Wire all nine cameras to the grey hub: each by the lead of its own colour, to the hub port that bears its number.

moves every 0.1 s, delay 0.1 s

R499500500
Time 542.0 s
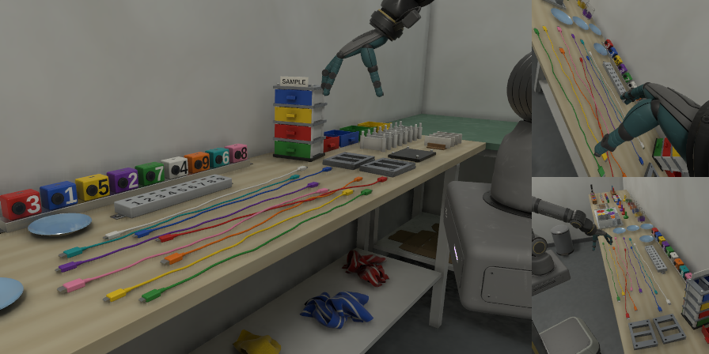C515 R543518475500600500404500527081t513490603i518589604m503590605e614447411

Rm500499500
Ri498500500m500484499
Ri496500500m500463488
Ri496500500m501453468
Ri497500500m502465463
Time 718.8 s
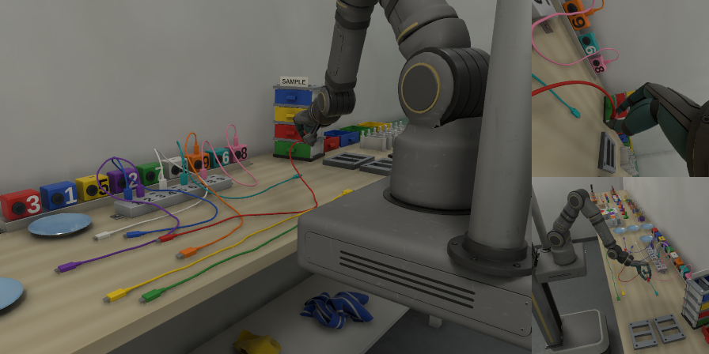C515 R525552534515581556443461572004t512527604i513551605m505537556e545458447

R440477448493520533500i501489497m500501498
R439483448493520533500t501509497i501491497
R438489447492520532500t501510497i501490497m500501498
R438495446491520532500i502489496
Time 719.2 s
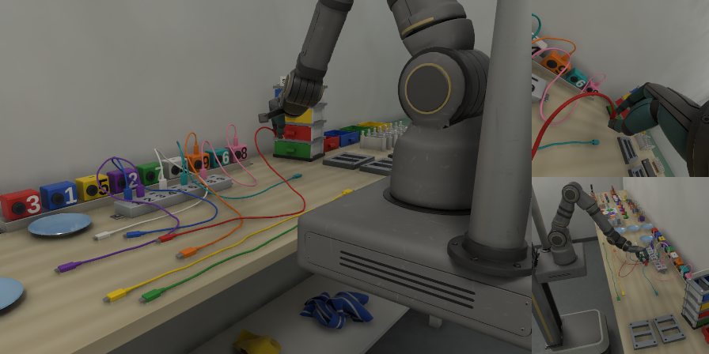C515 R506544518496587550476451584004t512528604i513551606m505537554e544453436

R437498445491520531500t502511497
R437500445490520531500
R436502446489521530500
R436506449489521529500
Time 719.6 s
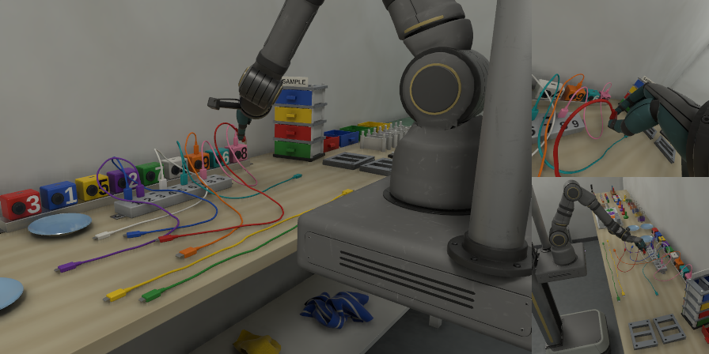C515 R486543501477586545511456589005t512527604i514551605m505538553e538453431

R435510453488521529500e467520503
R436520465488521528500
R438530479488520527500
R444539496489519524500
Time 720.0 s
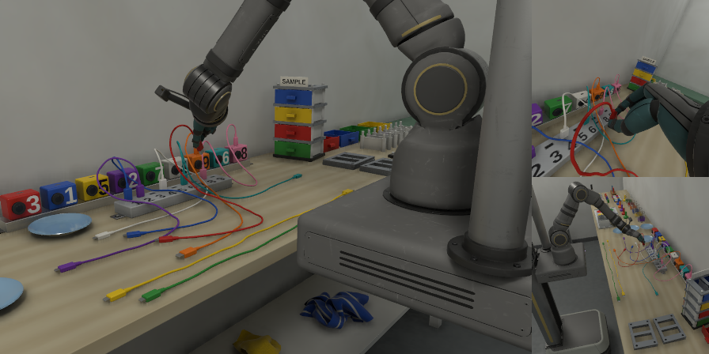C515 R465545486460581542542475588005t513527604i514551605m505538552e529459431

R451544508491516521500
R462541516494512515500
R472535517496507510500
R482525515
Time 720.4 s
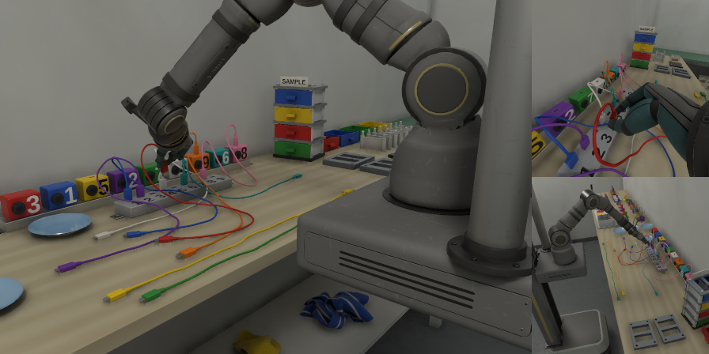C515 R449557486450575542561496579005t513527604i514551605m505538552e516473436

R489516511
R494509507t502510497i500492498
Rt502506498i500495499
Ri500496499m500500502
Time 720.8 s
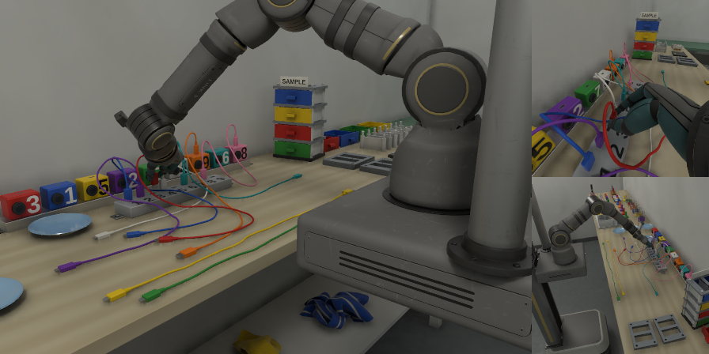C515 R444564490448574543563500577005t513527604i514551605m505538552e512480438

Rt501505499
Rm500499503
hold
hold
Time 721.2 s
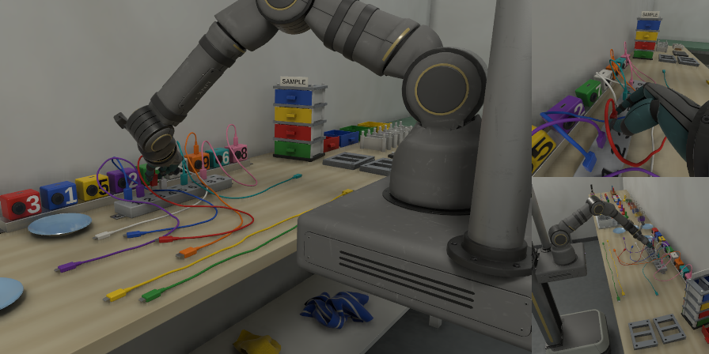C515 R443564490448574543563500578005t513527604i513552606m505537555e511481438

R500499500501500499500
R500499500501500497500
R499499500501500496500
R499500500501500496500
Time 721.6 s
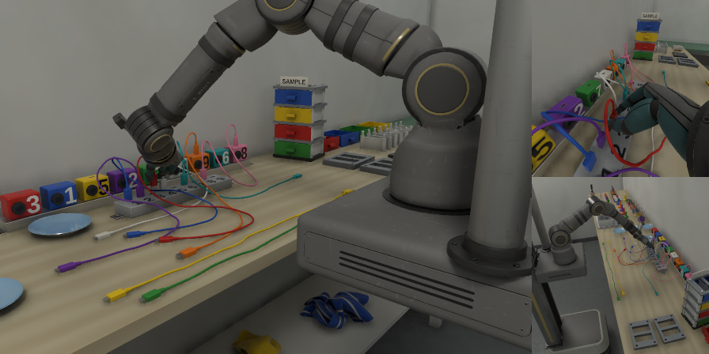C515 R443564490449574543563499578005t513527604i513552606m505537556e511481438

R499502500
R500504501500500498500
R501505501
R501505501
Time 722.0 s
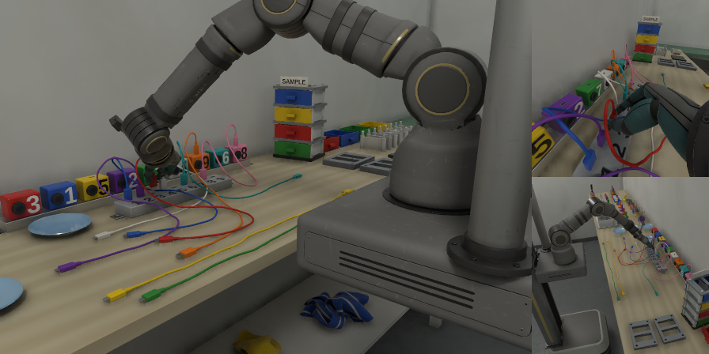C515 R443565490451576543563496578005t513527604i513552606m505537556e510483438

R498504502
R496502503
R494500503
R495500503t499505498
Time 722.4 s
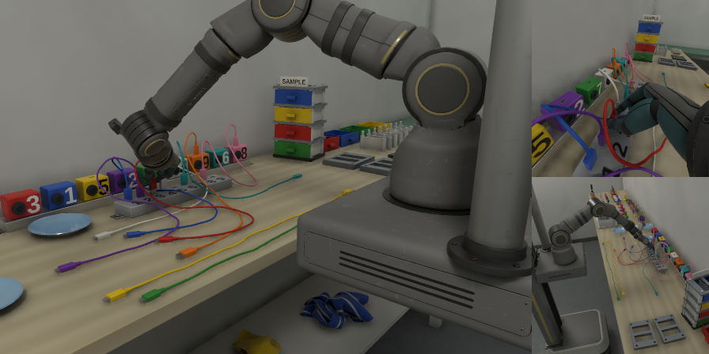C515 R442566491451576543563496578005t513527604i513552606m505537556e510484438

R498500502
R501499502
hold
R502499501
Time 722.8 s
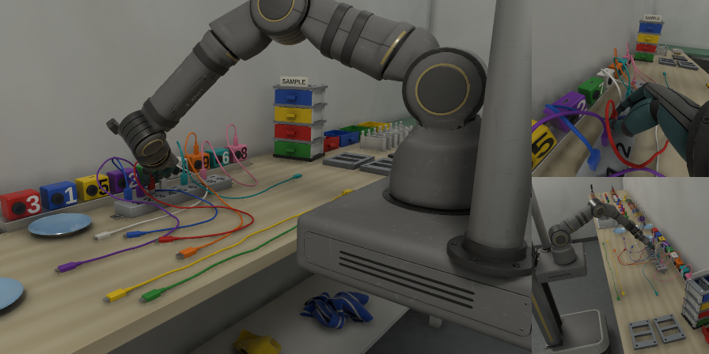C515 R441566491451576543563496578004t512527604i513552606m505537556e509485438

R501502501
R501504500
R501506500
R501505500
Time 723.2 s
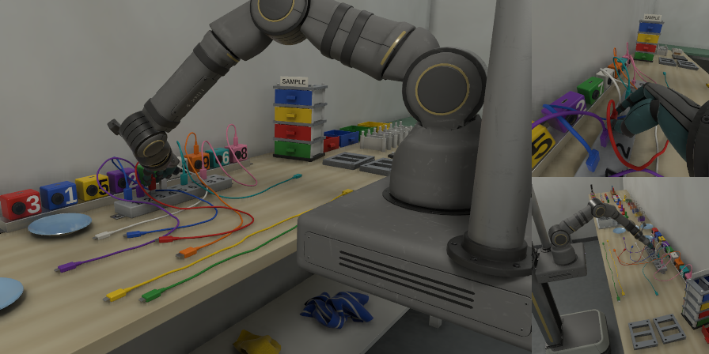C515 R442567491451576543563496578004t512528604i513552606m505537556e509485438

hold
Rt501505499i501493498
Rt501507499i501492498
R500502501t501508498i501491497m500501499
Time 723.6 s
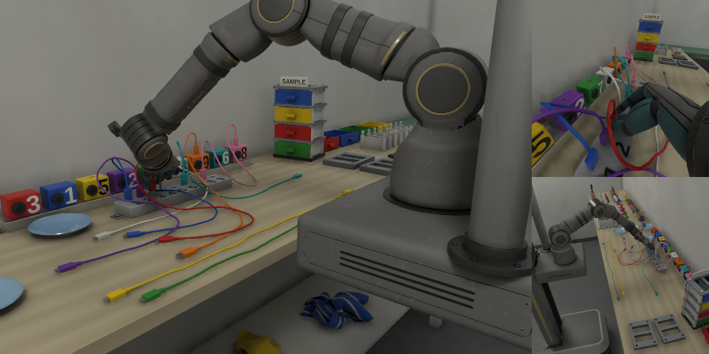C515 R442568491451576544563496578004t513527604i513552606m505537556e509485438

Rt500509497i501491497m500501498
Rt500510497i501490497
Rt500513496i502487496
R498502502t502520492i504480491
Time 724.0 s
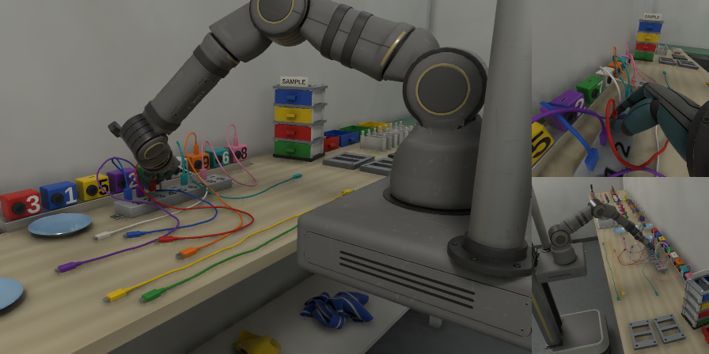C515 R442568491451576544563496578004t513528604i513551605m505538554e509485438

R497503503501499499500t502523491i505477490
R497503503t502523490m500500499
R498503501501499499500
R502504499501499499500
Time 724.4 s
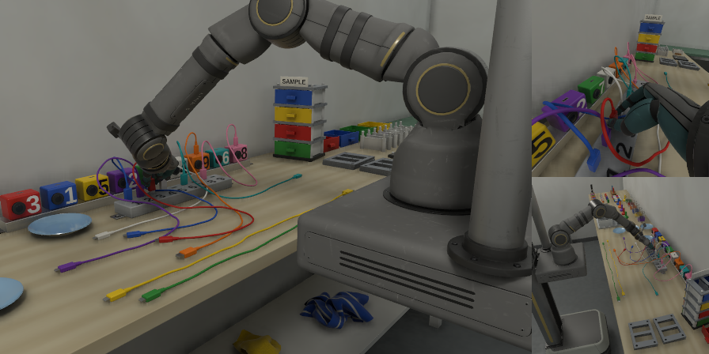C515 R441568492451576544562495578003t513528604i513551605m505538553e509486438

R506504496501499499500
R506504496501499499500
R504504498501499499500
R498504502501499499500t500522491i504476489
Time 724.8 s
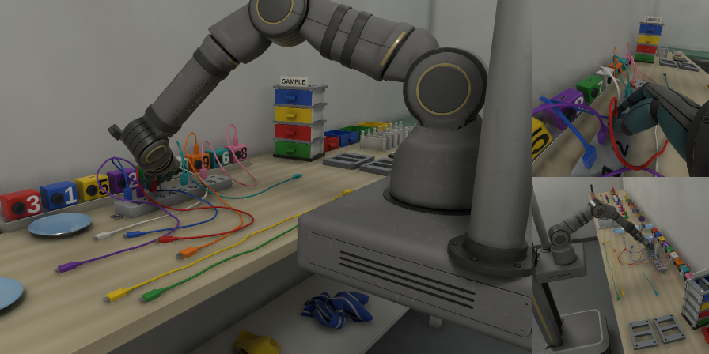C515 R442568491452575545562493578003t514529604i513551605m505538553e509485438

R494504505501499498500
R493504506
R496505504500499499500
R502505500500498499500
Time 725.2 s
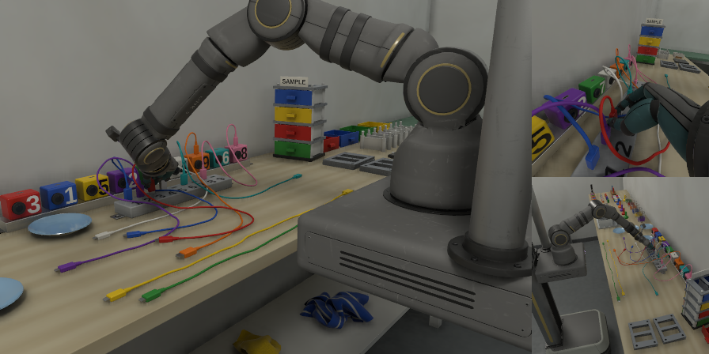C515 R441568491452575545561492579003t514529604i515551606m505538553e508487438

R505505497501498499500
R505505497
R504506498
R499506503500499499500
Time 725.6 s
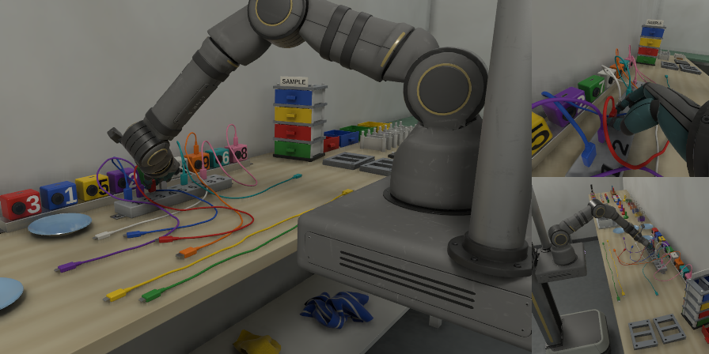C515 R442569491452575545560491580003t515529604i516551606m505538553e508486437

R495506505500499498500
hold
R497506504
R500507501501499499500
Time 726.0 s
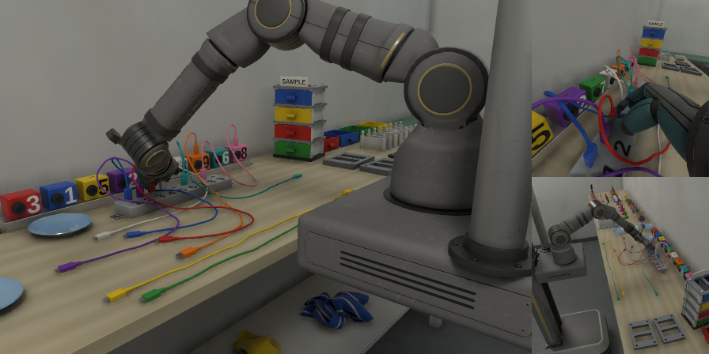C515 R441569491452575545559490580003t516529604i516551606m505538553e508487437

R502507500
hold
R501507501
hold
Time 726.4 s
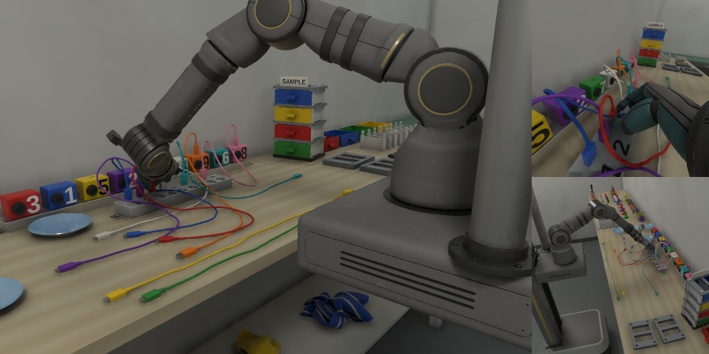C515 R442569491452575546558488580003t516529604i516551606m505538553e508487437

hold
R501507501
R502507500
R503507500
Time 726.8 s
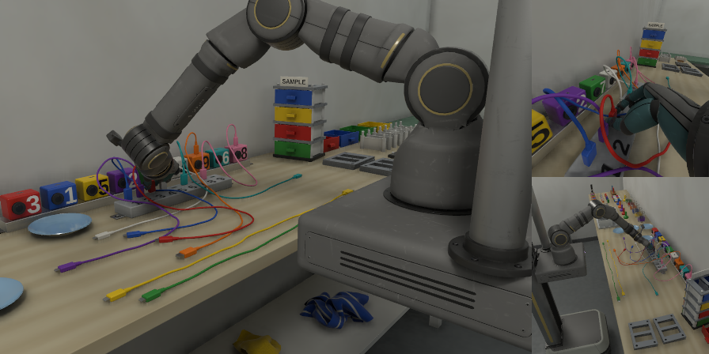C515 R442569491452575546558488580003t516529604i516551606m505538553e508487437

R502507501
R499507503500499498500
R496506506
R495506506
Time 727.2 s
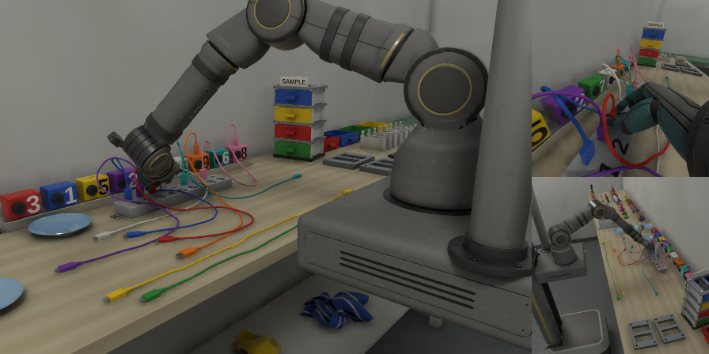C515 R442570491452575546558488580003t516529604i516551606m505538553e508487437

R497506505
R501506502
R504507499
hold
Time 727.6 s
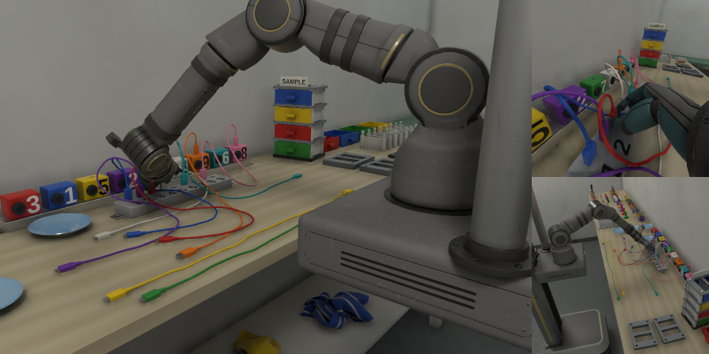C515 R441570491452575546558487581003t516529604i516551606m505538553e507488437

R503507500500500499500
R500506502t497522491
R498506504
R498507503
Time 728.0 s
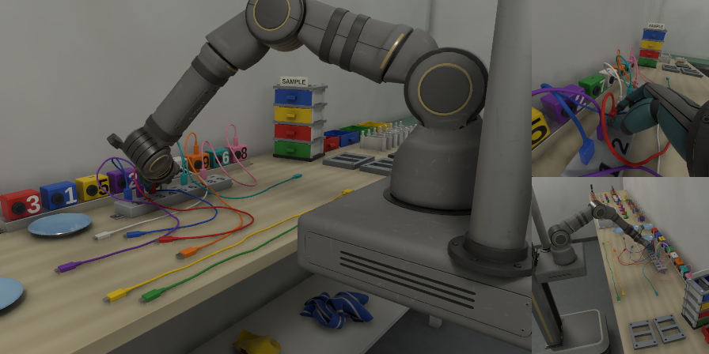C515 R442570491453575546558487581003t516529604i516551606m505538553e507487437

hold
R500507502500499499500
hold
hold
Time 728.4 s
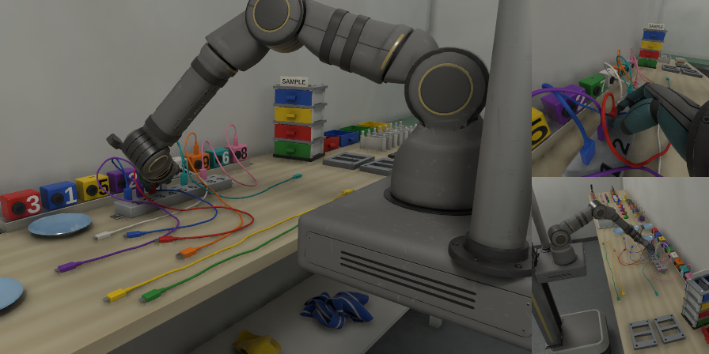C515 R442570491453575546558486581003t516529604i516551606m505538553e507488437

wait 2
R500503501t497511496i500487495
R500500501500500500500t499500500i500499500
R501499500t500499500i500501500
R502498499t500499500i501501500
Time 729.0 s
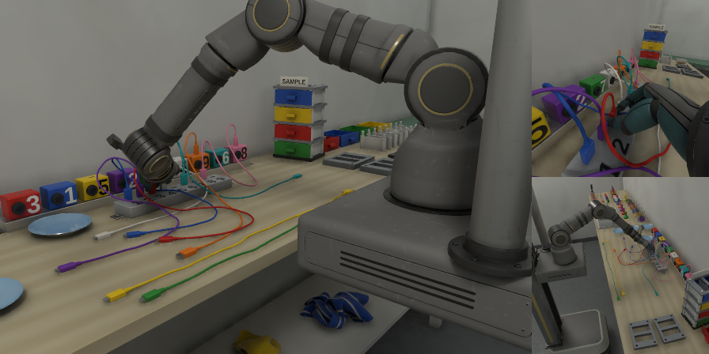C515 R442570491452575546557486581004t516528604i515552606m505538553e507488437

R505493497500499501500t500498500i501502500
R509486492500497502500t500497500i501503500
R518474484501493505500t500497500i500503500
R526464474502488509500
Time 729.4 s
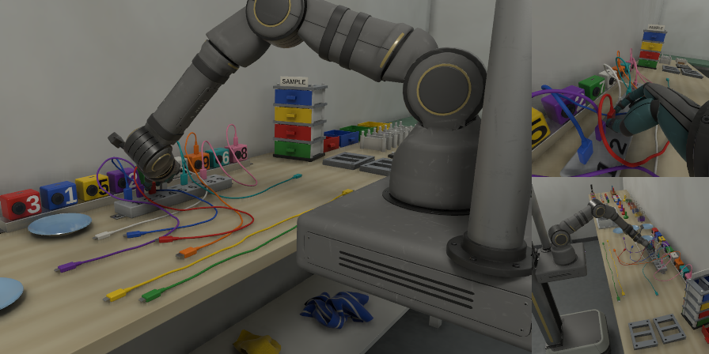C515 R443569490451574546557487581008t516525604i516554606m505538553e508485436

R534460462502481513500t498499500i498501500m500499504
R539462451502475515500t498499500m500500505
R539475440501470515500t498499500i498500499m500500505
R536490432500466514500t498499500m500500505
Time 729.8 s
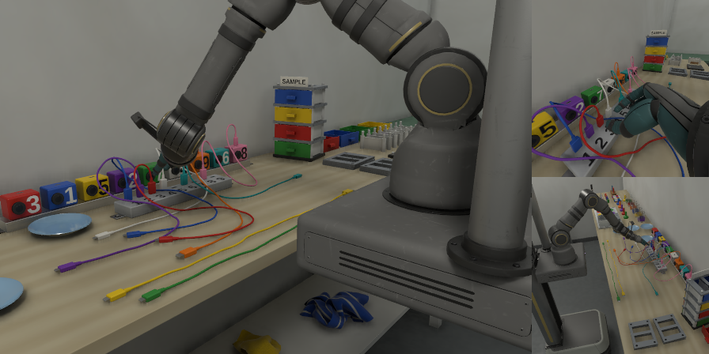C515 R451557480436567538543490590011t515524604i515556606m505537556e518468431

R530506427498464513500m500499504
R525518425496462511500i499500500m500500502
R520528430494464509500m500500502
R517535439494468507500
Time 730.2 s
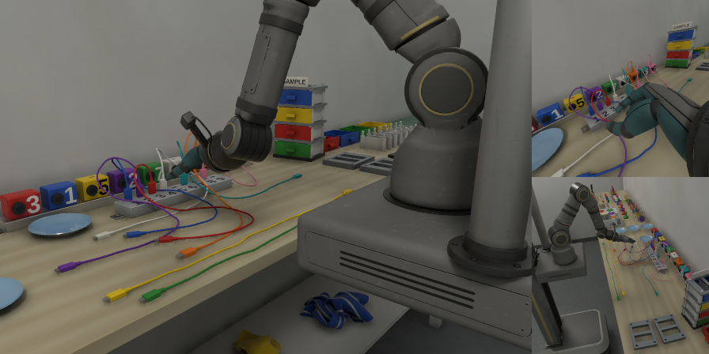C515 R460555458418556512510494599011t513523604i513556605m505537561e525460427

R512538455494476505500
R508537470496484503500
R504529484
R502521493
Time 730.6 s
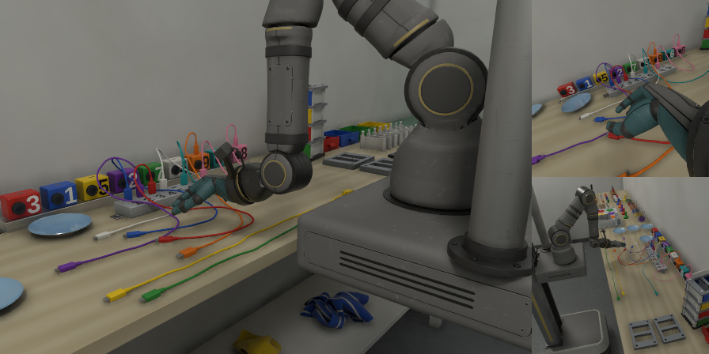C515 R464566441415551484481499598011t513523604i513556605m505537562e518468431

R501512498
hold
hold
hold
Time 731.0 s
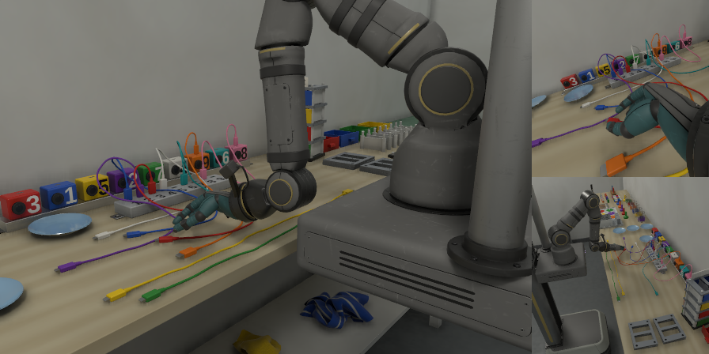C515 R465571439416550481478500598011t513523604i513556605m505537562e514473432

hold
R498502502t500502500i500498500
R496505504t500506499i501494499m500500499
R493510506500499500500t500501500i500499500m499500500
R492513508t500498500
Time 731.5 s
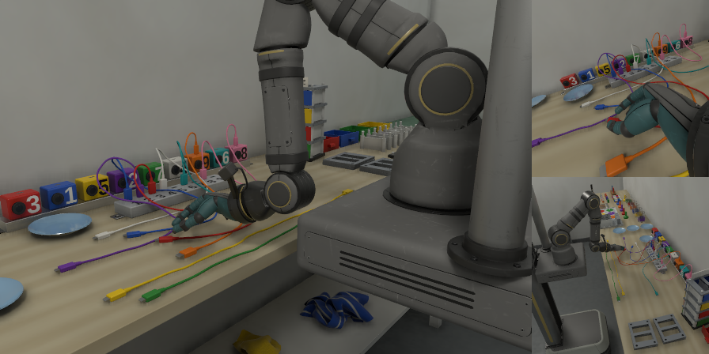C515 R464572439416550481478500598006t513526604i513553605m505537562e513474432

R492515507i499503501m500500501
R494515506
R496512504
R498509502
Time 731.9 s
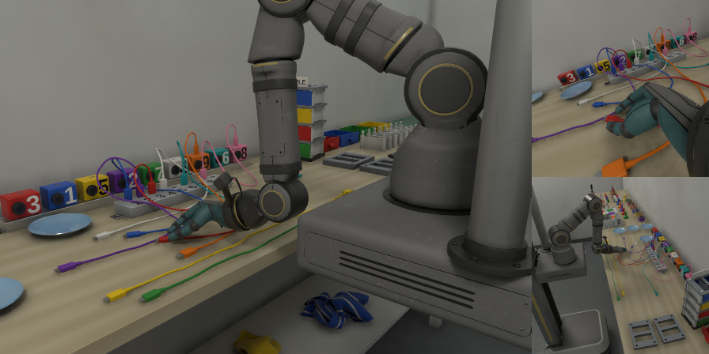C515 R462577441416550480477500597011t513523604i513556606m505537563e511478434

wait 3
Rt499500501
hold
Ri500500499
Rt499503500i500496499
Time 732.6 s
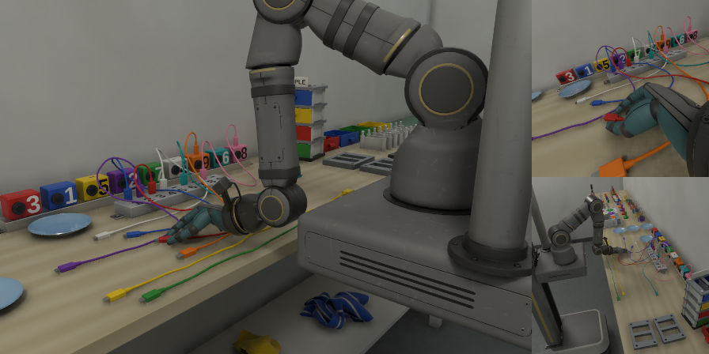C515 R462578442416550481477499597010t514523605i513556606m505537563e510480434

R499501500t499506500i500495500
Ri500496500
Rt498506499i500495500
Rt498506500i500494500
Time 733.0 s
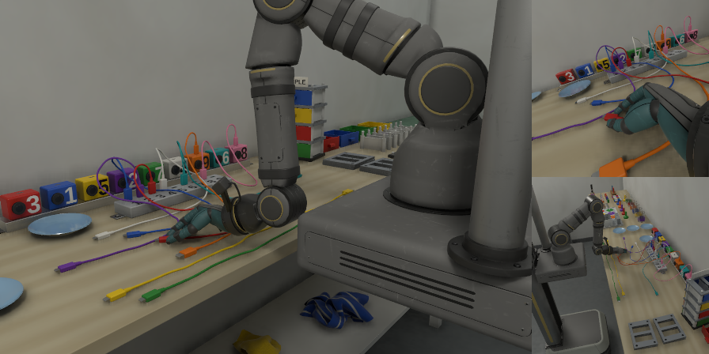C515 R461578442416550481477500597004t514528605i513552606m505537563e510480434

R499499500t499502499i500498499
R499495500t499505498i500495498m500500499
R499484500t500509496i501491496m500500497
R498469501t500510497
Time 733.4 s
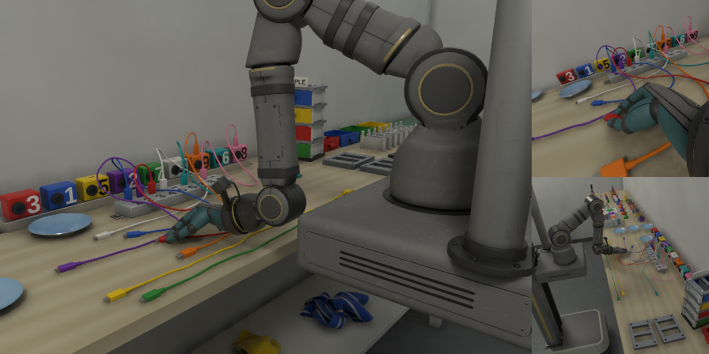C515 R461578442416550480477500597002t513529605i513551605m505537562e510480434

R496452504t501506498i501495498m500500497
R493440507t500505499i500496499m500500497
R491434509
R490436509m500500497
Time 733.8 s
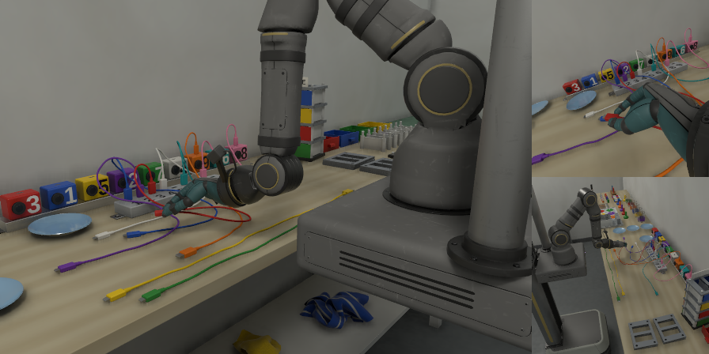C515 R459564443416550481477500597002t513529604i513551605m505537558e518468432

R491447508i501495499
R493461507
R495476505
hold
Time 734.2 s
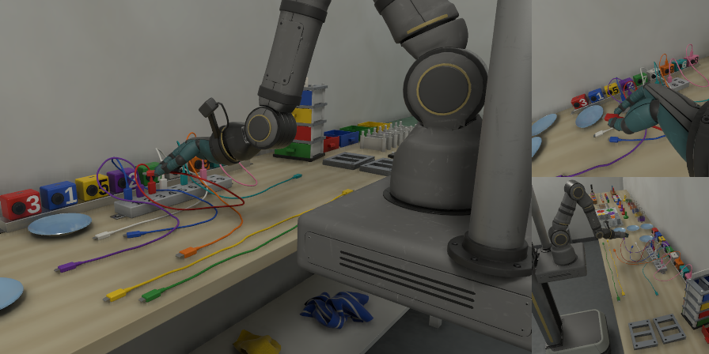C515 R457548445416550480477500597002t513529605i513551606m505537556e532455427

hold
hold
hold
hold
B502504500
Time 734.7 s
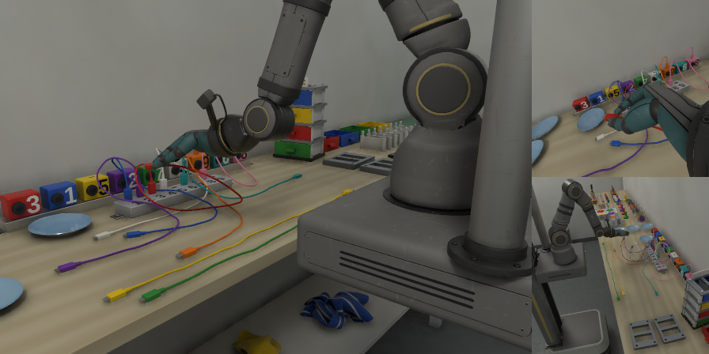C515 R456546445416550480477500597002t513529605i513551606m505537556e535454426

B507515501
B514529501
Rt501505498 B519541502
B521547502
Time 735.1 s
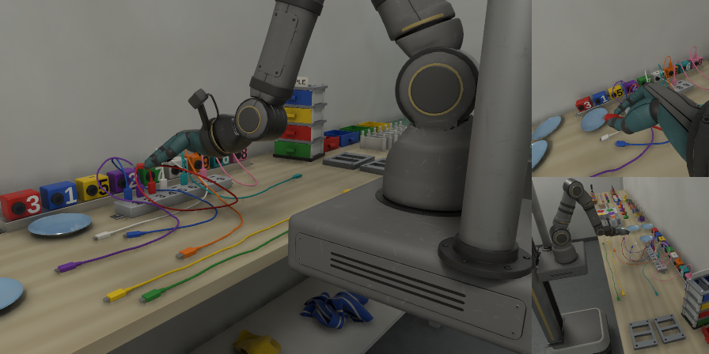C515 R451546443416550480477500597002t513529605i513551606m505537556e529454423

B520544502
B516534502
B509519501
hold
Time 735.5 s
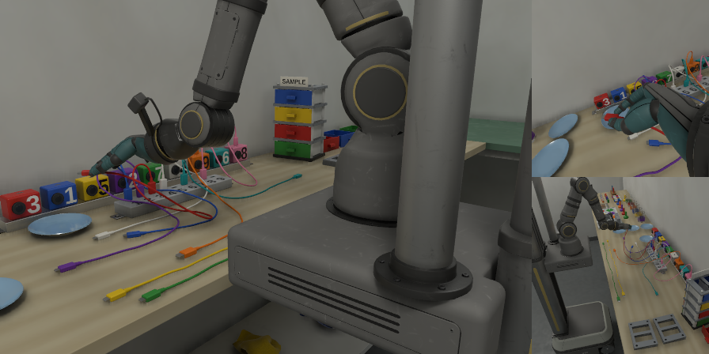C515 R432546433416550480476500597002t514529604i513551606m505537556e511454414

hold
hold
hold
hold
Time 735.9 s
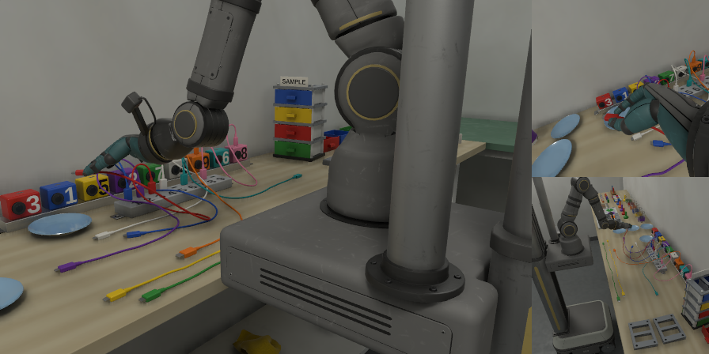C515 R432546433416550480477500597002t514529604i513551606m505537556e510454414

hold
hold
R499497500503498499500
R498493500506495499500t501504499
R495487499512489497500
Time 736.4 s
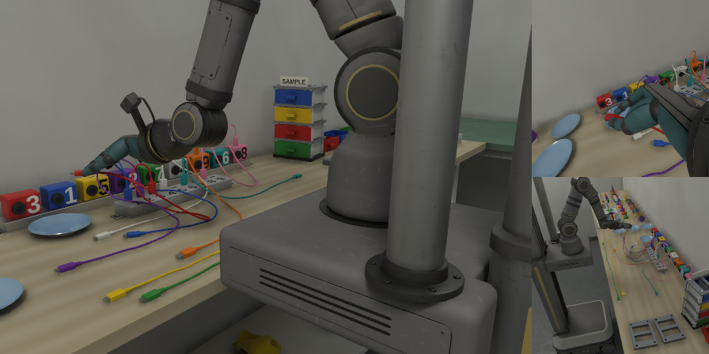C515 R431546433416550480476499597002t514529604i513551606m505537556e510454413

R493482500517484496500
R488478502522480495500
R484477504526477494500
R479480508528475494500
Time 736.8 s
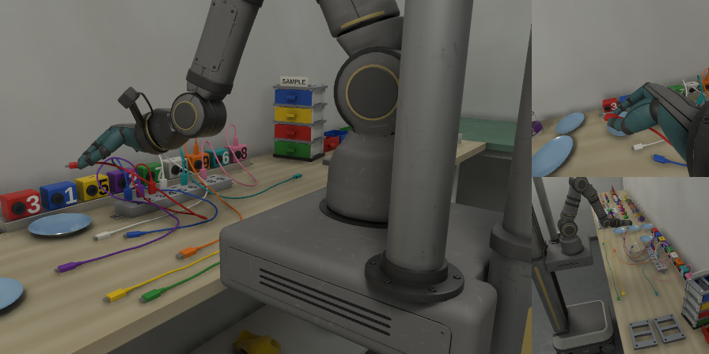C515 R429541432421557477463486592002t514529604i513551606m505537556e513452412

R476483511529474493500
R474488514529474493500
R474490516529475493500
R474492517529475493500
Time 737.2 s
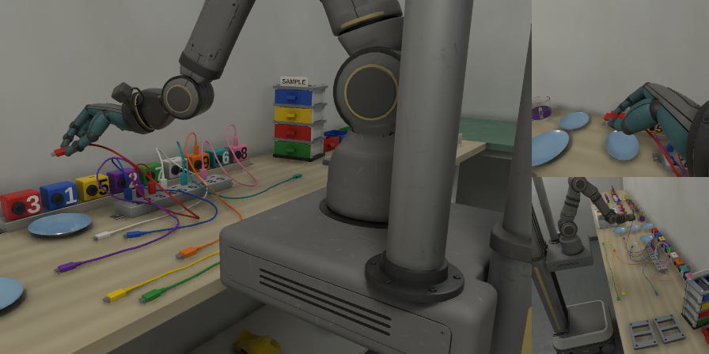C515 R423536435432569476439464570002t514529604i513551606m505537556e514451414

R473493518529474494500
R473495518529474493500
R473496518529474494500
R473497518529474493500t500505499i500494498
